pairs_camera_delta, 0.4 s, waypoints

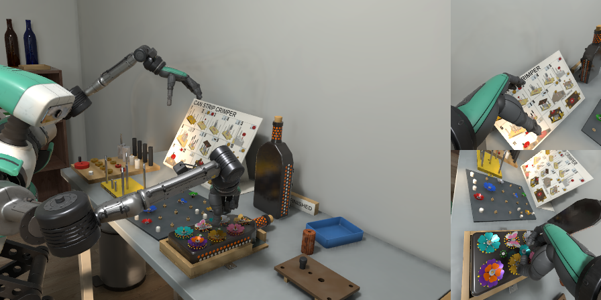R -23 182 993, -7 95 30, 1 -30 95, 13, tips 17 26 107, 18 65 108, 7 44 71, -10 40 63, -22 39 57. L -151 -188 1447, 24 97 6, -93 25 -28, 96, tips 15 12 123, 21 -106 124, 4 -106 125, -13 -107 122, -28 -104 102. Base. Camera 555, 4 -95 -30

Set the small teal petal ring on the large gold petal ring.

R: position x=+6 y=+16 z=-17 rotation rx=+0.1 ry=-0.5 rz=-1.8 grip=-2 thumb thumb_x=+0 thumb_y=+1 thumb_z=-1 index index_x=+0 index_y=-2 index_z=-1 middle middle_x=+0 middle_y=+0 middle_z=+0 ring ring_x=+0 ring_y=+0 ring_z=+0 little little_x=+0 little_y=+0 little_z=+1 | L: position x=+0 y=+0 z=+0 | base forward=+0 left=+0 turn_left=+0.0
